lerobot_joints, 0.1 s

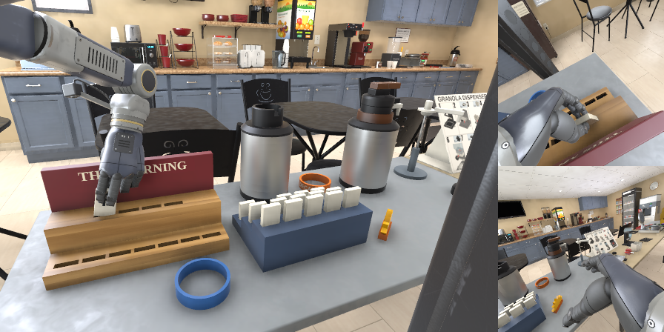R joints 29 -22 46 125 87 -87 -17, 299 -304 1049, 52 62 -58, 85 -45 28, 96, tips 15 -12 123, 21 106 124, 4 106 125, -13 107 122, -28 104 102. L joints 74 74 -110 80 80 -95 -135, 324 466 888, 8 37 -92, 87 43 25, 8, tips 15 -34 124, 24 -57 125, 6 -58 125, -10 -43 56, -22 -42 51. Torso joints 666. Base. Camera -141 107 1173, 91 14 -39, 16 -99 2
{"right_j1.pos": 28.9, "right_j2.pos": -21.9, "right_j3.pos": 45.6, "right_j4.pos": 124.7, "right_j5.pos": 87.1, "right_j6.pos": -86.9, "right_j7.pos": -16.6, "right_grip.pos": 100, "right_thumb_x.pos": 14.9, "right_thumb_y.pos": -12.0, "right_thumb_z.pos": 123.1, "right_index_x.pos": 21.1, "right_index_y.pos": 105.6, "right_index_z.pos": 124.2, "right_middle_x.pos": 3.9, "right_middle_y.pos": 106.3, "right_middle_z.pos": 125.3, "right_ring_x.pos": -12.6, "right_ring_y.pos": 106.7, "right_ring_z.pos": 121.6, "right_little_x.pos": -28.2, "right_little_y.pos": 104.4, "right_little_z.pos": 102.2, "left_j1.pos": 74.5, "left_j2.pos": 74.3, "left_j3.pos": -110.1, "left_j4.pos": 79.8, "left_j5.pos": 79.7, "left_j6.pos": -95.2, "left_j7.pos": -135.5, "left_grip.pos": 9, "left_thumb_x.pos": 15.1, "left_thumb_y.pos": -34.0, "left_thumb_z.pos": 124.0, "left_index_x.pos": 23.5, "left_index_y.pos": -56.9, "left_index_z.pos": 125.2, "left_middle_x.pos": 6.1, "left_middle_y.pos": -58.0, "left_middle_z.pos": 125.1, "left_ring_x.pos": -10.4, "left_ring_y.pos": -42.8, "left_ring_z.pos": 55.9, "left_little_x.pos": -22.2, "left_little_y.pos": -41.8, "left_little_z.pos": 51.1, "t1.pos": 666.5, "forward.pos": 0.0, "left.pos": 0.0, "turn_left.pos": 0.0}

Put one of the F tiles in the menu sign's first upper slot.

{"right_j1.pos": 28.9, "right_j2.pos": -21.9, "right_j3.pos": 45.6, "right_j4.pos": 124.8, "right_j5.pos": 87.2, "right_j6.pos": -86.9, "right_j7.pos": -16.7, "right_grip.pos": 100, "right_thumb_x.pos": 14.9, "right_thumb_y.pos": -12.0, "right_thumb_z.pos": 123.1, "right_index_x.pos": 21.1, "right_index_y.pos": 105.6, "right_index_z.pos": 124.3, "right_middle_x.pos": 3.9, "right_middle_y.pos": 106.3, "right_middle_z.pos": 125.3, "right_ring_x.pos": -12.6, "right_ring_y.pos": 106.7, "right_ring_z.pos": 121.6, "right_little_x.pos": -28.2, "right_little_y.pos": 104.3, "right_little_z.pos": 102.2, "left_j1.pos": 77.3, "left_j2.pos": 73.9, "left_j3.pos": -109.3, "left_j4.pos": 79.6, "left_j5.pos": 80.5, "left_j6.pos": -93.6, "left_j7.pos": -139.9, "left_grip.pos": 0, "left_thumb_x.pos": 16.1, "left_thumb_y.pos": -43.8, "left_thumb_z.pos": 121.2, "left_index_x.pos": 22.9, "left_index_y.pos": -51.0, "left_index_z.pos": 123.6, "left_middle_x.pos": 5.9, "left_middle_y.pos": -54.3, "left_middle_z.pos": 123.5, "left_ring_x.pos": -10.6, "left_ring_y.pos": -43.0, "left_ring_z.pos": 55.8, "left_little_x.pos": -21.8, "left_little_y.pos": -41.9, "left_little_z.pos": 51.1, "t1.pos": 666.5, "forward.pos": 0.1, "left.pos": 0.0, "turn_left.pos": 0.0}
